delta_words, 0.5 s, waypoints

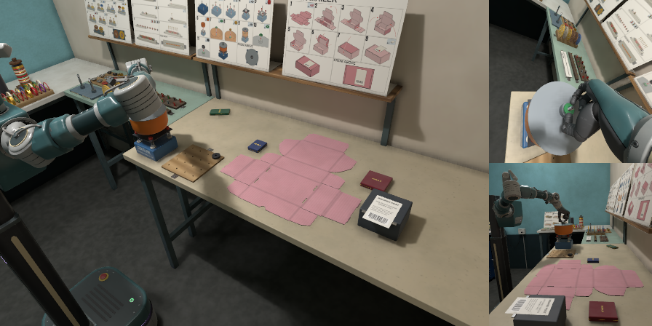R -453 625 1255, 0 100 1, -29 -1 96, 10, tips 17 29 107, 18 63 108, 6 45 63, -10 43 56, -22 42 51. Base. Camera 834, -6 60 80, 100 9 0

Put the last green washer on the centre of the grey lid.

R down 1 close 10t501506497i501493497m500500500r500500500l500500500 B500500500
